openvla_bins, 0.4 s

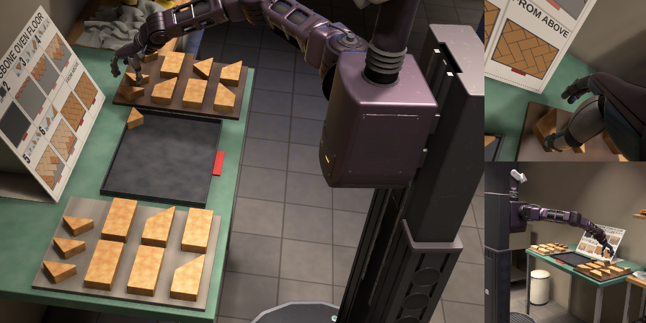R -309 -228 1752, -8 76 65, -87 -37 33, 59, tips 13 3 105, 20 74 105, 5 75 105, -9 34 56, -18 33 50. Base. Camera 1876, 8 -75 -65

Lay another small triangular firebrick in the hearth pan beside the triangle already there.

127 149 148 128 128 128 179 128 130 128 128 126 128 128 126 128 128 128 128 128 128 128 128 128 128
